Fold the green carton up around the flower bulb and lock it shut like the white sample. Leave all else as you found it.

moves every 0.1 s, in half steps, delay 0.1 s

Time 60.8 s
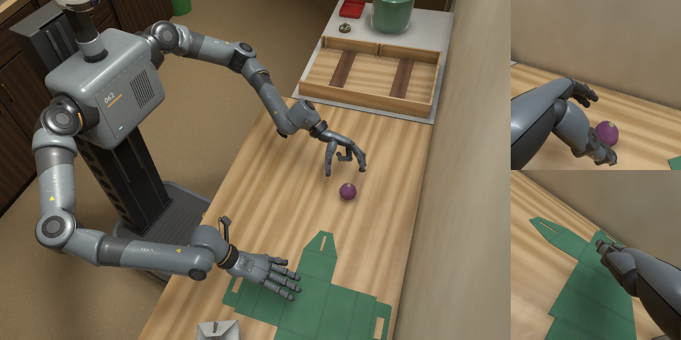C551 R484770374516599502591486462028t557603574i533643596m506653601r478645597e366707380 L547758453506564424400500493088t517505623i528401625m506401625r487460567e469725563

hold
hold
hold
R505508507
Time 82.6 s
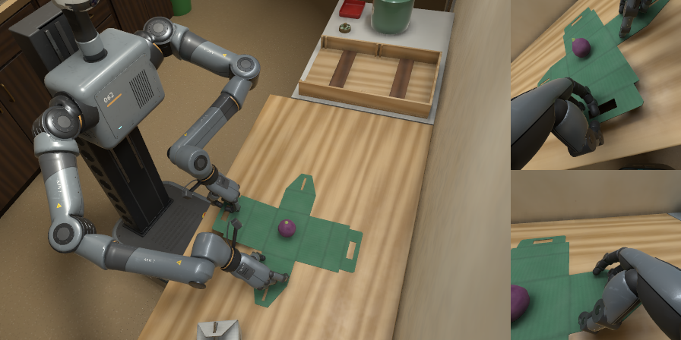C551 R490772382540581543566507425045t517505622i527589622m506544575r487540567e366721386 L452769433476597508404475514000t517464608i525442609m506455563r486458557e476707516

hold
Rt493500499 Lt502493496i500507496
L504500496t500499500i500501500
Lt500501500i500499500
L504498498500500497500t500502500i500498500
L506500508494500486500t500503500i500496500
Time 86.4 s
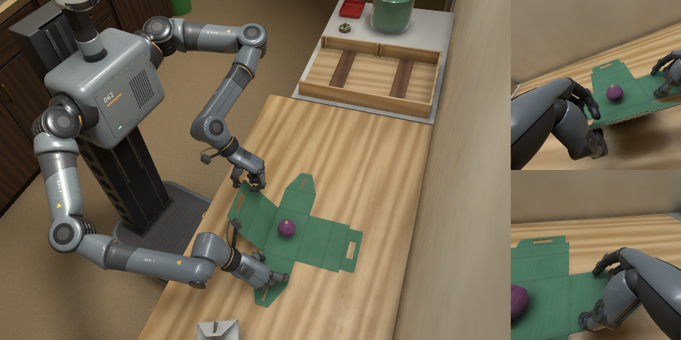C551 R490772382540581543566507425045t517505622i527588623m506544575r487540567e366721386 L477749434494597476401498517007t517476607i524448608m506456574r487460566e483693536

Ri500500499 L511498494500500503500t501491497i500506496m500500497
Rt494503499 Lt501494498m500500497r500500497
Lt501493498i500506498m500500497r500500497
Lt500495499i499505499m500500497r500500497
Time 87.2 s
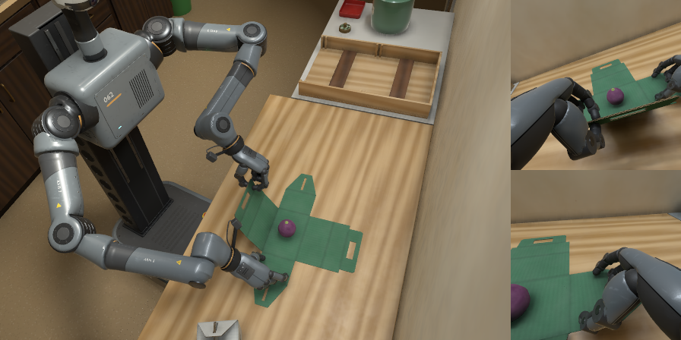C551 R489772382540581543566507425044t517506621i527588622m506544575r487540567e366721386 L479748434492597476401496517000t517468607i524453607m506456567r487459559e483692537

Li499508495m500499498
Lm500499498r500499499
Rt494503500 Lr500499499
Lr500499499
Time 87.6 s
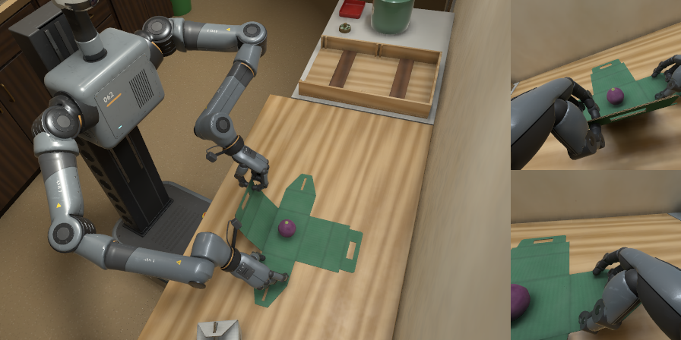C551 R489772382540581543566507425044t517506621i527588622m506544575r487540567e366721386 L478748434492597476401496517000t517468607i524454607m506455564r487458557e483692537

L517506494498500496500
L541510488495500485500
L552518485492500476500
L550528487493498472500e498512493
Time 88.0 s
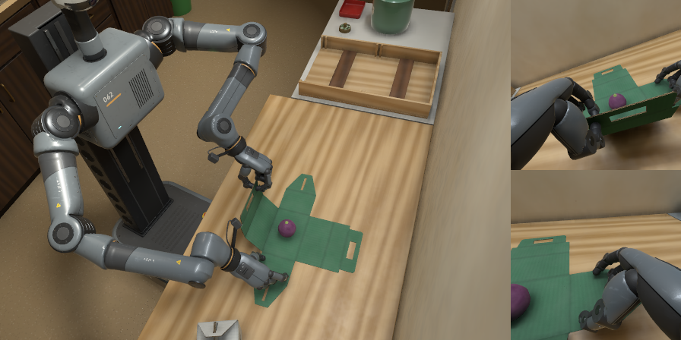C551 R489772382540581543566507425043t517506622i527588622m506544575r487540567e366721386 L483748432499596473402504517000t517468607i524455607m506455563r486457556e483692537

L542534490492498471500
Rt494503499 L535540491489498468500
L525546493489500468500
L520542496490500466500
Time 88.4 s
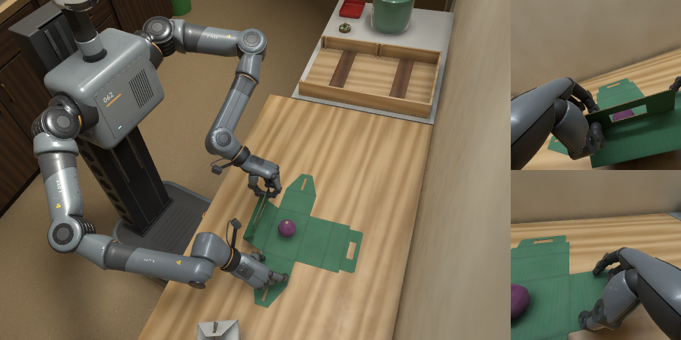C551 R489772382540581543566507425043t517506622i527588622m506544575r487540567e366721386 L491754430520592466405526515000t517468607i524454608m506455563r486457556e483696535

L514532497492500468500
Rt493503500 L507522498490500469500e492524485
L508512500e497508492
L518504495502498507500e501494501
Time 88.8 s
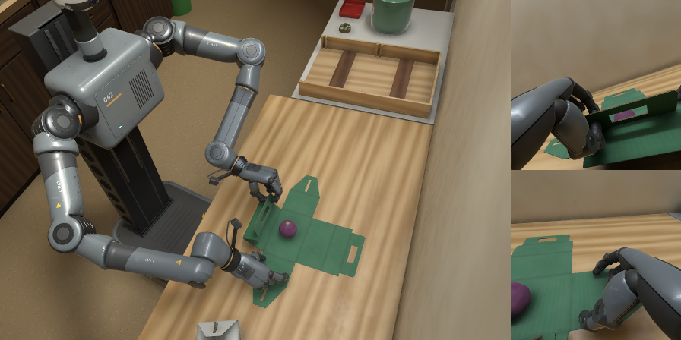C551 R489772382540581543566507425043t517507622i527588622m506544575r487540567e366721386 L492759429537584460412545513000t517468607i524454608m506455563r486457556e481703532

L532496492508498524500e506478505
L543490488511500532500
L550488487513500533500
L555486485513500536500
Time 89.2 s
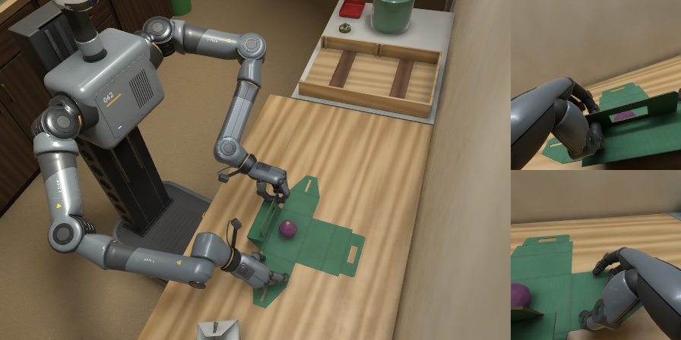C551 R489772382540581543566507425043t517506622i527588622m506544575r487540567e366721386 L498757427523591464406530515000t517468608i524454608m506455563r486457556e482699533

Rt493504499 L557490485511500535500
L556494486510500531500e502474483
L551502489508498524500i499508493e499480486
L545506492505498515500
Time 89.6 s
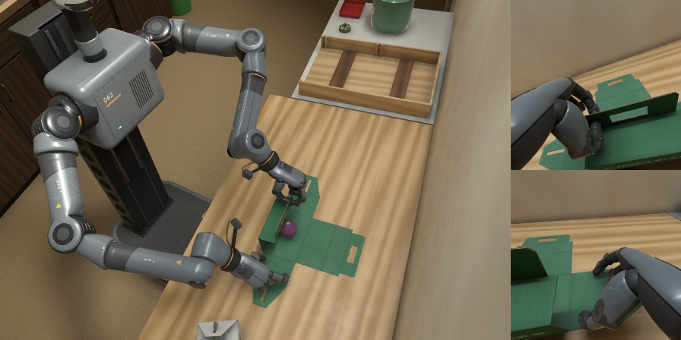C551 R489772382540581543566507425042t518507622i527588622m506544575r487540567e366721386 L507755423501596472402506517000t517468608i524454608m506455563r486457556e482693531

L534508496
L518504501500500497500
L493492510497500489500
Rt493504499 L463474520495498485500
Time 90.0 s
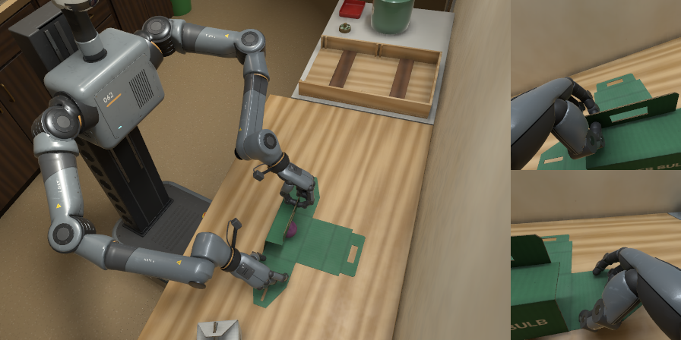C551 R489772382540581543566507425042t518507622i527588622m506544575r487540567e366721386 L510755422498596473402503517000t517468608i524454607m506455563r486457556e482693528

L442466528495498482500e506486532
L430470528495500479500e504490528
R498514496 L432484527494500480500e502498518
R498500496t492504500 L437496524494498483500
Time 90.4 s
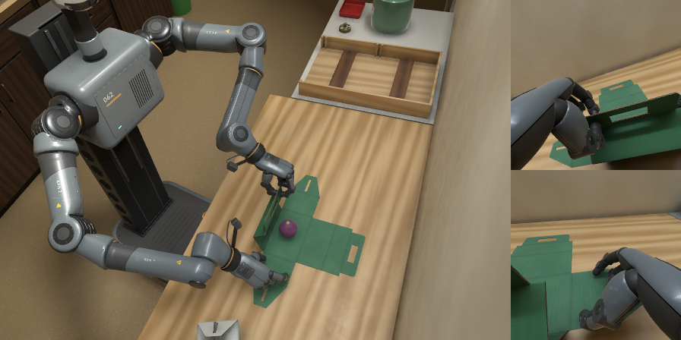C551 R489772382540581543566507425042t518508622i527588622m506544575r487540567e366721386 L497748427512594469403517516000t517467608i524454607m506455563r486457556e483691534

R494488500 L448500521497498489500
R483478506t495503500 L462502517
R474478514t501499500 L468500517
R467488518t505494500 L465500520500502500500
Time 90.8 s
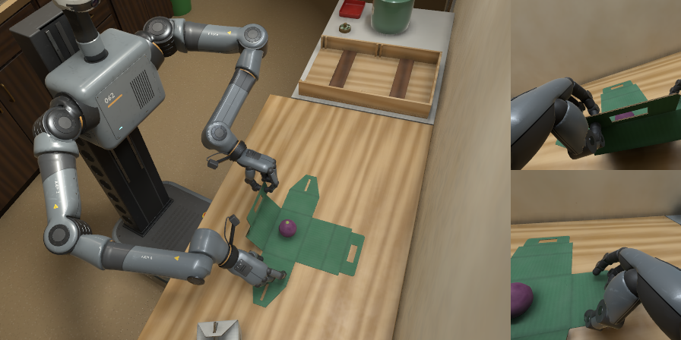C551 R487769383539582542566506425038t510511621i527588622m506544575r487540567e364719385 L488748432518593467404524515000t517467607i524454607m506455563r486457556e483692536

R464498521t506494500 L461500521e500500508
R463500523t504495500 L459500524e500498506
R461500527 L457500526e499504504
R460500529 L454502529e499506504
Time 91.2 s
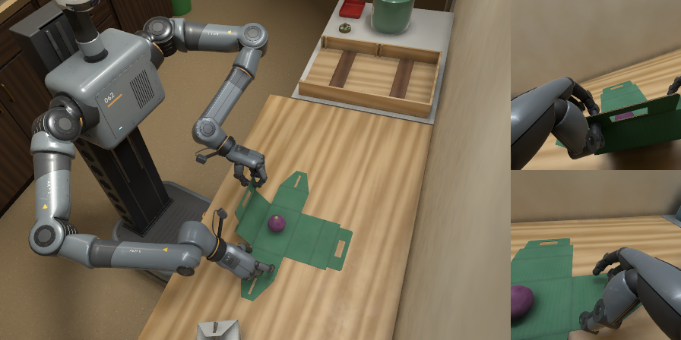C551 R480768387540582541566506425044t516505622i527588622m506544575r487540567e356718383 L479748437518592466404524516000t517467607i524454607m506455563r486457556e483693538

R460500529 L456502530e499506504
R459502527 L457500529e499506504
R461502524 L459500524e499508501
R466500523 L460502523e499508499
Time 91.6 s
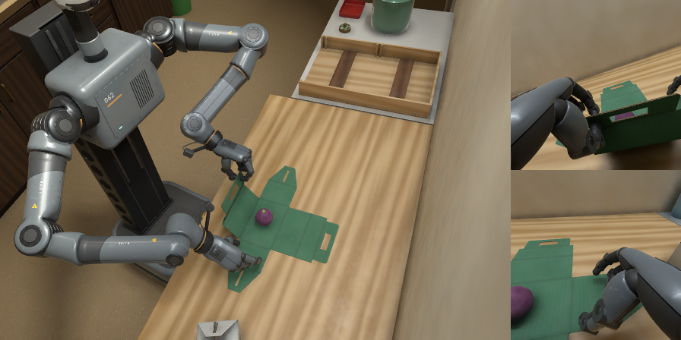C551 R471768393540582541566505425045t516504622i527588622m506544575r487540567e348716383 L470748443518592466404524516000t517467607i524454607m506455563r486457556e483694539

R468500520 L465502520e499510499
R472500518 L471500517e498506496
R481500512 L479502514
hold
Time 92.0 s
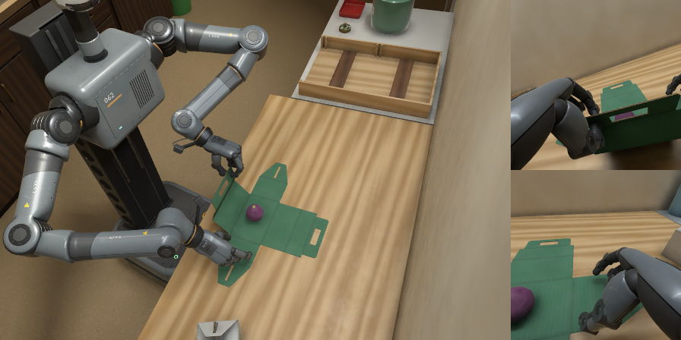C551 R464768398540582541566505425045t516504622i527588622m506544575r487540567e342714382 L463748447518592466404524516000t517467607i524454607m506455563r486457556e483696539

R499500501
hold
L500500500
hold
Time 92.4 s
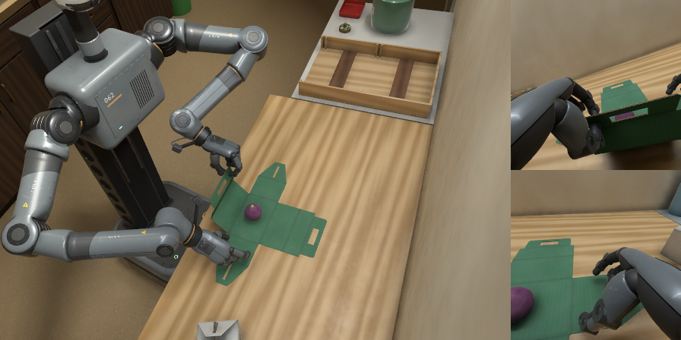C551 R464768398540582541566506425045t516504622i527588622m506544575r487540567e341714382 L462748448518593467404524516000t517467607i524454607m506455563r486457556e483696539

hold
L499496501
L497496503
hold
hold
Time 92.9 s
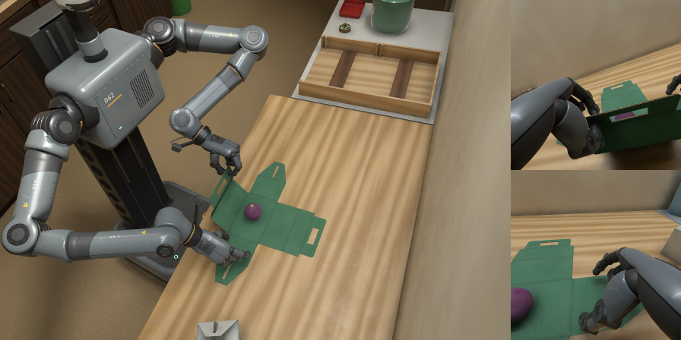C551 R464768398540582541566506425045t516504622i527588622m506544575r487540567e341714382 L462748448518593467404524516000t517467607i524454607m506455563r486457556e483696539

hold
R497502500500508500500 L500498500t501495498i500505496
R493504499500514500500 L500496500t500499500i500501500
R493512499500510500500 Lt500501500i500499500
R496518502 L499494501t500502500i500498501
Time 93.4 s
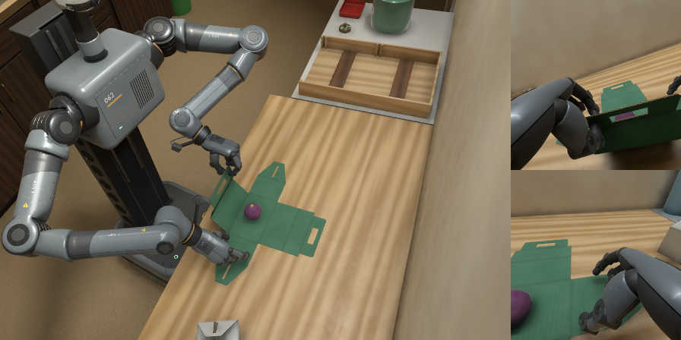C551 R463768398542582539562506422045t516504622i527588622m506544575r487540567e341715383 L462747448518593467404524516000t517468608i524454608m506455563r486457556e483696539

R500522500 L500486500t500502499i500498500
R500520500 L500476500t500503500i500498501
R500518500 L501464499t500506500i501490500m500501504r500501503
R499522501 L508458497i501488500m500502507r500501505e503474503
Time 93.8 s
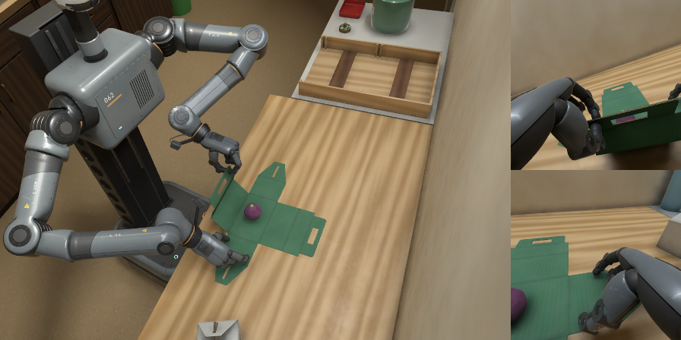C551 R463772398542582539561506421046t517504622i527588622m506544575r487540567e340717384 L462745448518593467404524516000t517470607i524452608m506455563r486457556e483695540

L536468482506500503500t501502500i501490500m500501508r500501505e503472503
L567488466509500505500t501499500m500500506r500501506e501478501
R501520501t497500500i500500501 L584506455510500507500t500497500m500499505r500501505e501484499
Ri500500501 L591516451512500508500t500496500r500501504e501486487
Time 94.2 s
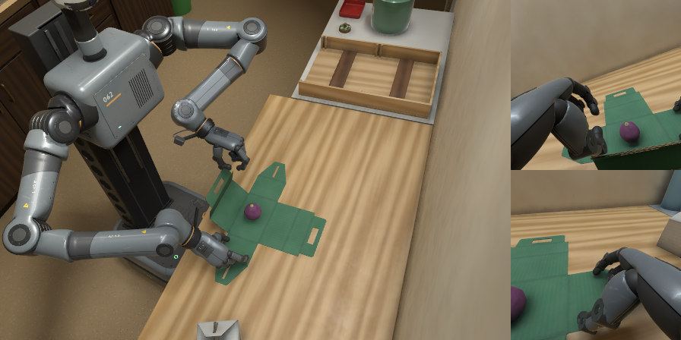C551 R463772398542581540561506421045t519504621i527588622m506544575r487540567e341716384 L468738444516594470404522517010t517474608i525440608m506457572r487459563e484690540

Rt496500500 L593522447512502508500t500496500
L593528447512502505500t500496500
Rt495500500 L591536445512500505500
L590540447510500507500e494506454
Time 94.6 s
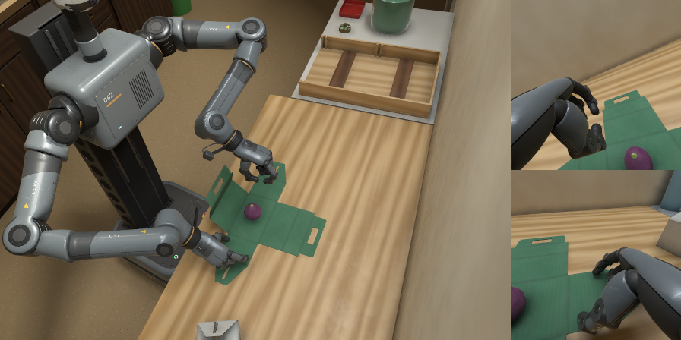C551 R463772397543581539561506421045t519504621i527588623m506544575r487540567e340717384 L487742434511597479403516519006t517470608i525439609m506456575r487460566e483689535

Re499514507 L587544447510502507500e492506449
Rt495501500 L586548448510502507500e488514442
Rt495501500 L581554450510500507500e482522437
L580558451512500505500e474524427
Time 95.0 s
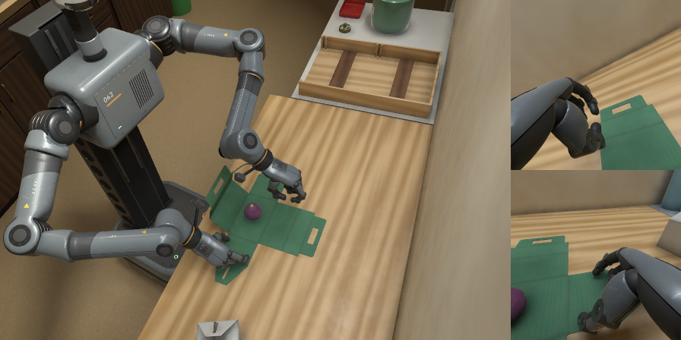C551 R463772398543581539561506421046t518504622i527588623m506544575r487540567e340717384 L503750424507599486403510520004t517468608i525439609m506456575r487460566e481691524

Rt494501500 L574568452512502505500e464530421
L568574456512502505500
L547568470510500504500
Rt494500499 L526556483510500504500
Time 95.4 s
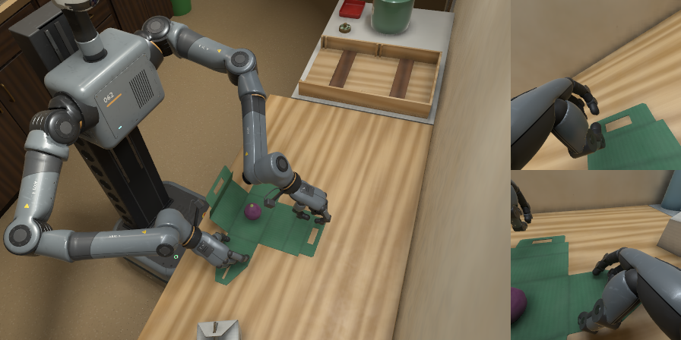C551 R463772398542581540561507421045t518504622i527588623m506544575r487540567e340717384 L521764413501600496402502522004t517468608i525439609m506456575r487460566e473697507

Ri500500499 L512534492
hold
hold
hold
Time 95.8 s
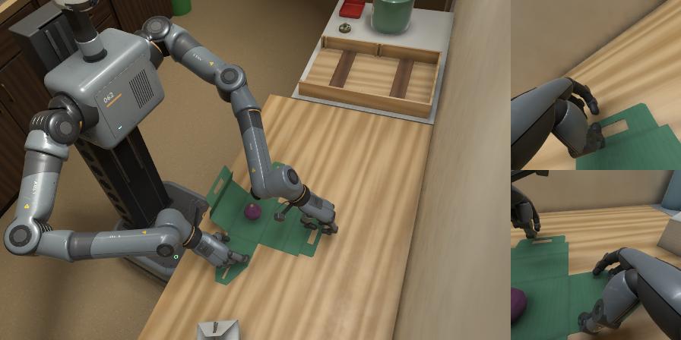C551 R463772398542581540561507421046t517504621i527588622m506544575r487540567e341717384 L524771411500600500402500522004t517468608i525439609m506456575r487460566e467702498

Rt494501500
Ri500500501
L503506497
hold
L503504497
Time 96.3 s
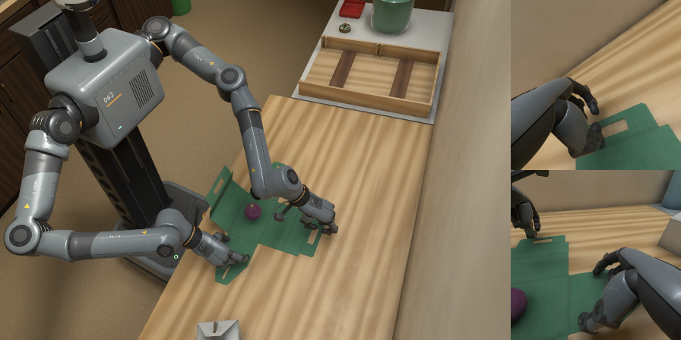C551 R463772398542581540561507421045t517504621i527588623m506544575r487540567e341717384 L524772411500600500402500522004t517468608i525439609m506456575r487460566e467702498

hold
hold
L506514497503500500500
L508524497
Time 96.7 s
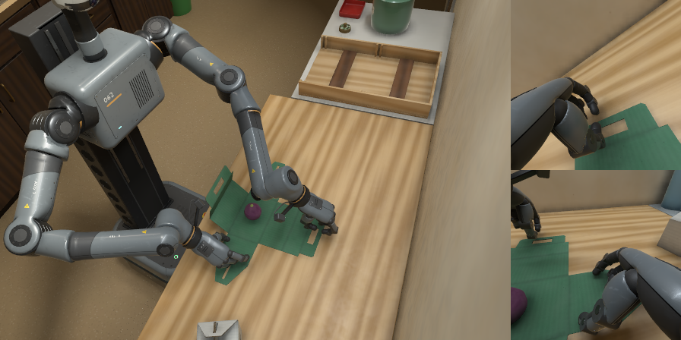C551 R463772398542581540561507421045t517504621i527588623m506544575r487540567e341717384 L525772410500600500402500522004t517468608i525439609m506456575r487460566e466702498

Rt494501500 L506526497
L504522498
L503520500
L503516500
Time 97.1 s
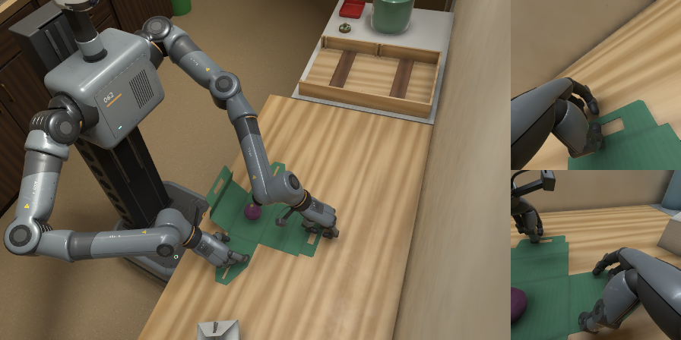C551 R463772398542581540561507421045t517505622i527588623m506544575r487540567e341717384 L525776410500600501402500522004t517468608i525439609m506456575r487460566e462705495

L501510499
Ri500500499 L501510499t500501500
Rt493500499 Lt501499499i500503499m500500499r500500499
Lt501496498i500505498m500500497r500500497
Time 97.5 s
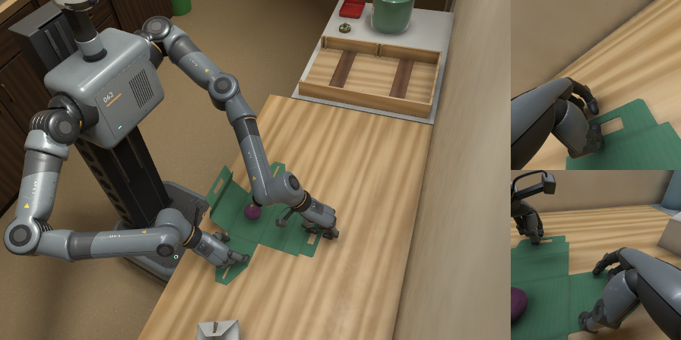C551 R463772398542581540561507421045t517505622i527588623m506544575r487540567e341717384 L525777410501600501402500522004t517468607i525439608m506456575r487460566e461706494

Lt501494498i499506497
Ri500500501 Lt501496499i500503499m500500497r500500497
Lt501495499i500503499m500500497r500500497
Rt493500500 L506508500t502491497i500507497m500500497r500500497
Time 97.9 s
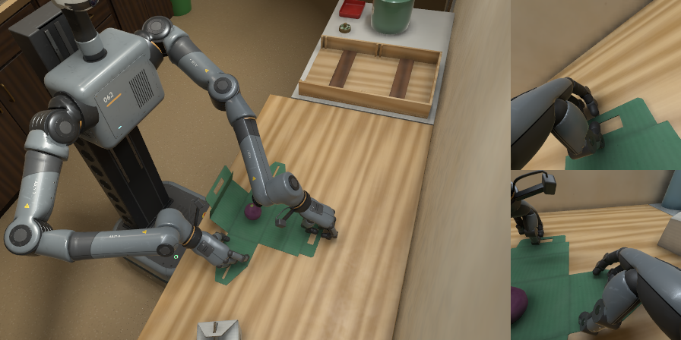C551 R463772398542581540561507421045t517505621i527588623m506544575r487540567e341717384 L525777410500600501402500522001t517467606i525443607m506456571r487460563e461706494

L504508501t502487495i499510494m500500497r500500497
L506508503t502486495i499511494m500500497r500500497
Lt502485494i499512493m500500497r500499498
Rt493499500 L506508505m500500497r500499498
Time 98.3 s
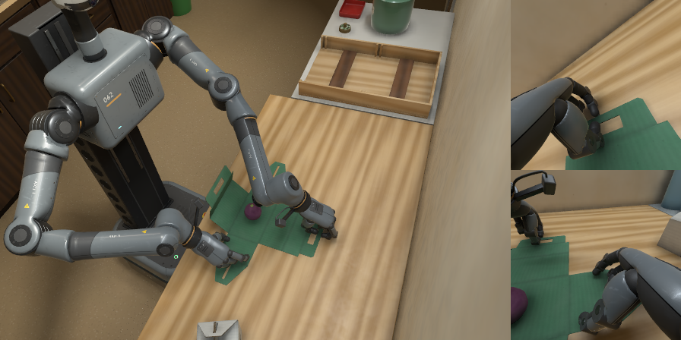C551 R463772398542581540561507421045t517505621i527588623m506544575r487540567e341718384 L525777410500600501403500522001t517467606i525443607m506456567r487460559e462706494

Li499512493m500500497
Lm500499498r500499499
L506508503501498499500
Ri500501499 L507500501498498493500
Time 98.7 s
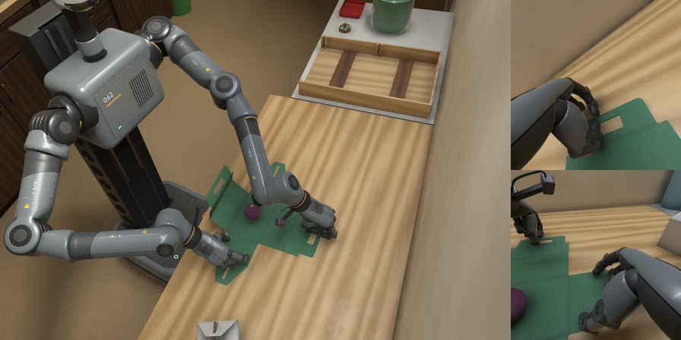C551 R463772398543581540561507421045t517504622i527588623m506544575r487540567e341718384 L525777410501600501403500522001t517466607i525443608m506455564r487458557e462706495

L506488503497498486500r500499499
L503472503493500478500
L500458503489500471500e540474548
L496452504486500468500e537474542
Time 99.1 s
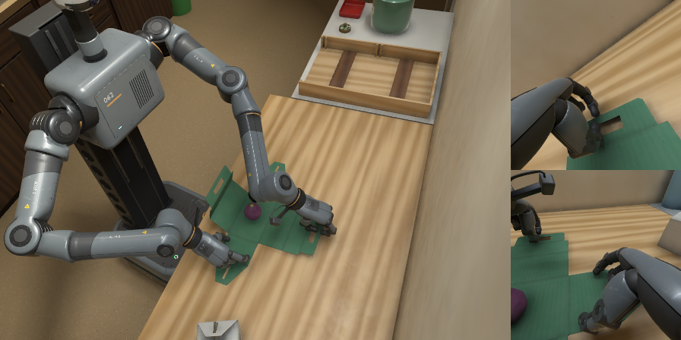C551 R463772398542581540561507421046t517504622i527589622m506544575r487540567e341717384 L525773410513599497403513522001t517467607i525444608m506455563r486457556e467704500

L493454507486498468500e528478537
L493462507488498472500
L493470505491500478500
Rt494500499 L494474503492500479500
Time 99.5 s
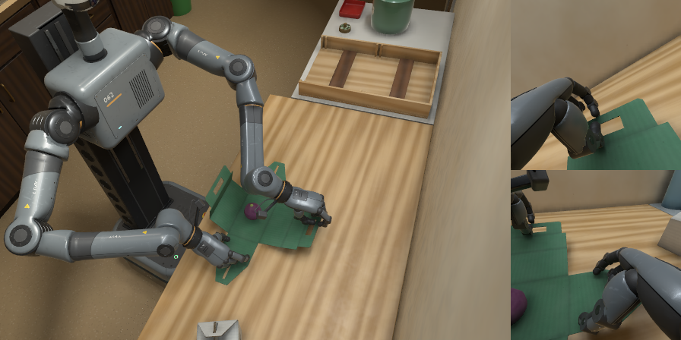C551 R463772398542581540561507421046t517504622i527589622m506544575r487540567e341717384 L523764412534593487408536519001t517467608i525444608m506455563r486457556e473700508

Ri500499501 L494476503492500479500
L492476506492500479500
L490476507492500479500
L490476507491498478500
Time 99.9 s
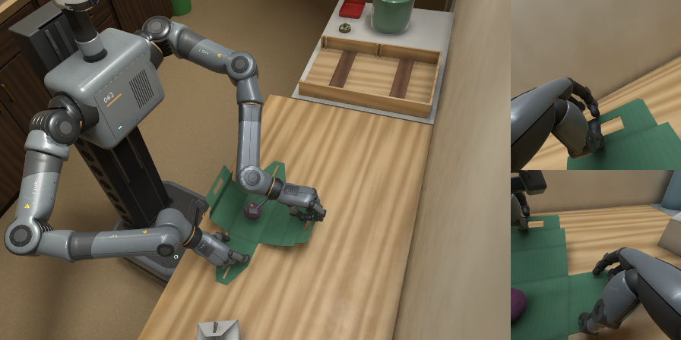C551 R463772398543581540561507421046t517504621i527589623m506544575r487540567e341717384 L521759412547586482415550517001t517467608i525444608m506455563r486457556e475699510

L489476506491498478500
L485472508489500474500e503496503
Rt494501500i500499500 L481472509489500471500e501496501
L497490503495500490500e501496499
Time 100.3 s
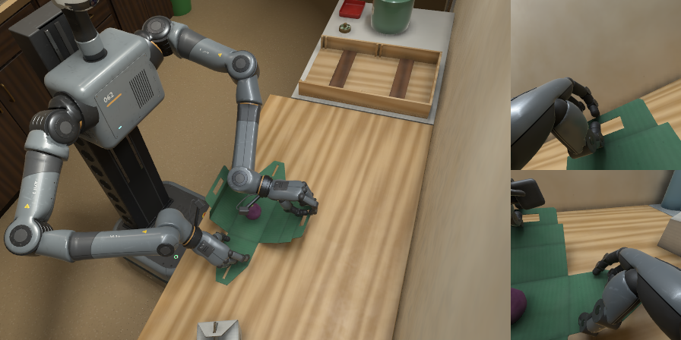C551 R463772398543581540561507421046t517504621i527589623m506544575r487540567e341717384 L517753414562575475426566512001t517467608i525444608m506455563r486457556e476699512

Rt494501501 L517514494505500513500
L524522492509500522500
L522522491509500522500
Ri500499500 L521522492508500521500
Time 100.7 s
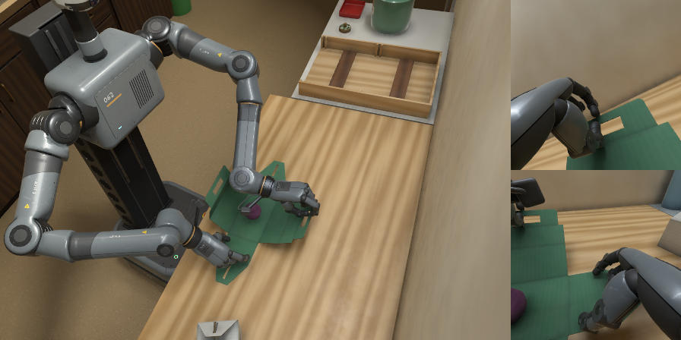C551 R463772398542581540561507421045t517504622i527588623m506544575r487540567e341717384 L519755413556580478421559514001t517467608i525444608m506455563r486457556e476699512

L520524494508500521500
L520524494508500521500
Rt493500499 L518524495508500521500
L517524494508500521500
